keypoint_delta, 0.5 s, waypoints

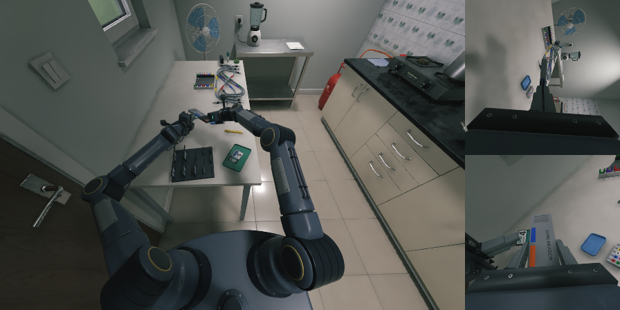R -156 571 722, -82 41 40, 56 37 75, 55. L -220 553 692, 22 32 92, 28 -93 25, 2. Camera 704, 0 79 61, 100 0 0

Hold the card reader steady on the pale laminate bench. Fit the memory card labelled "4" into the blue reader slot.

R499499499503503502491497489 L512507515499504498501495500
